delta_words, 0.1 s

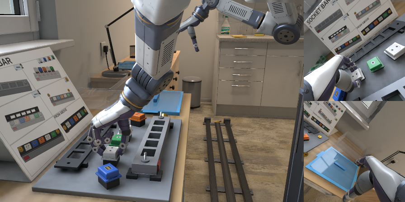R 133 132 1226, 0 100 0, -99 0 14, 96, tips 15 -12 123, 21 106 124, 4 106 125, -13 107 122, -28 104 102. L -99 316 641, 0 100 0, 99 0 -15, 31, tips 15 -24 124, 23 -70 125, 7 -70 125, -10 -40 66, -22 -39 60. Base. Camera 368, 0 28 96, 100 0 0

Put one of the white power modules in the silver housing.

R right 0 L right 0 close 6t500496500i500504500m500501500r500500500l501500500 B500500500
